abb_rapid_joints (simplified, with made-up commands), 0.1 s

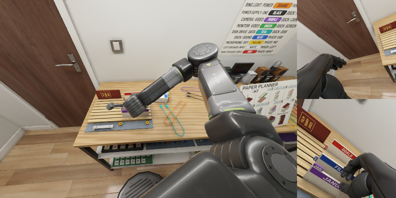R joints 105 35 -120 127 -137 91 -56, 445 -168 122, 17 -9 -98, 89 -42 19, 10, tips 15 34 125, 23 59 125, 6 59 125, -10 40 66, -22 39 59. L joints 32 120 19 117 121 -86 32, 272 342 476, 0 0 -100, -100 0 0, 96, tips 15 12 123, 21 -106 124, 4 -106 125, -13 -107 122, -28 -104 102. Torso joints 306. Base. Head -30 44. Camera 77 -40 579, 60 -36 -71, -50 -87 2
T_ROB_R: MoveAbsJ [104.6,35.3,-119.5,126.8,-136.9,91.0,-56.4], v10, fine, tool0;
T_ROB_R: g_MoveTo 9.8;
T_ROB_R: Set_thumb [15.4,34.3,124.6];
T_ROB_R: Set_index [23.4,59.1,125.0];
T_ROB_R: Set_middle [6.1,59.1,125.1];
T_ROB_R: Set_ring [-9.7,40.4,65.7];
T_ROB_R: Set_little [-21.6,39.4,59.2];
T_ROB_L: MoveAbsJ [31.9,119.8,19.5,116.7,121.3,-86.2,32.5], v10, fine, tool0;
T_ROB_L: g_MoveTo 96.0;
T_ROB_L: Set_thumb [15.0,12.0,123.1];
T_ROB_L: Set_index [21.1,-105.7,124.2];
T_ROB_L: Set_middle [4.0,-106.2,125.3];
T_ROB_L: Set_ring [-12.6,-106.9,121.5];
T_ROB_L: Set_little [-28.2,-104.4,102.2];
Set_torso [305.7];
Set_base [0.0,0.0,0.0];
Set_head [-29.7,43.9];

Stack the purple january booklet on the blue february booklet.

T_ROB_R: MoveAbsJ [103.9,34.9,-119.9,126.5,-137.6,90.9,-55.9], v30, fine, tool0;
T_ROB_R: g_MoveTo 9.4;
T_ROB_R: Set_thumb [15.4,34.1,124.7];
T_ROB_R: Set_ring [-9.8,40.6,65.0];
T_ROB_R: Set_little [-21.0,39.5,58.3];
Set_base [-0.1,-0.2,0.0];
